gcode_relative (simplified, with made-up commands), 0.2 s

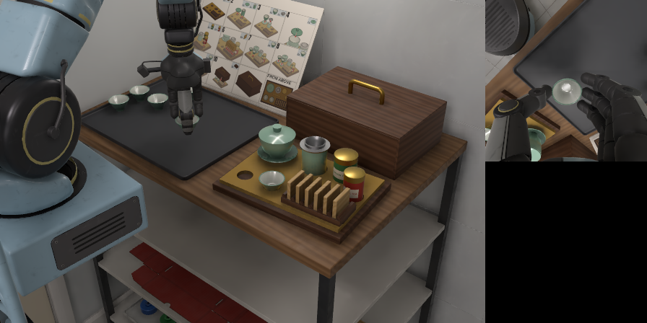R 582 317 96, 3 4 -100, 60 80 5, 54, tips 0 -38 176, 30 35 177, 0 39 178, -30 34 178. Base. Camera -198 -745 838, 56 62 -56, 73 -68 -3

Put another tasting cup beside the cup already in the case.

G91 G1 X-0.9 Y-44.8 Z-0.1 A-0.2 B0.1 C2.1 S38.9
